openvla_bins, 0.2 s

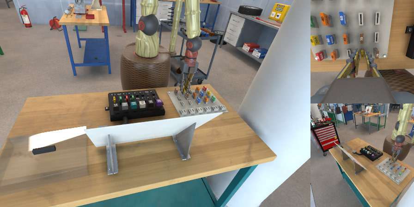R 181 -96 1072, -8 79 61, -96 10 -26, 20. Camera 606, 9 -78 -61

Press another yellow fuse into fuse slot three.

128 128 128 128 128 128 0
